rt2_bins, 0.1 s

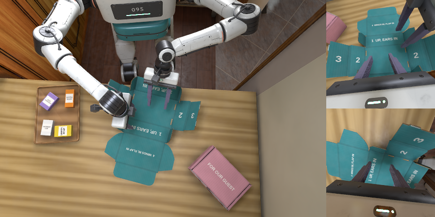R 563 -70 67, 3 10 -99, -97 23 -1, 70. L 513 47 79, 51 -17 -84, -29 -96 1, 61. Base. Camera 736 45 983, -22 3 -98, 9 100 1

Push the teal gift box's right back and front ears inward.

0 125 128 118 130 128 121 116 128 132 115 127 129 126 134 128 128 128
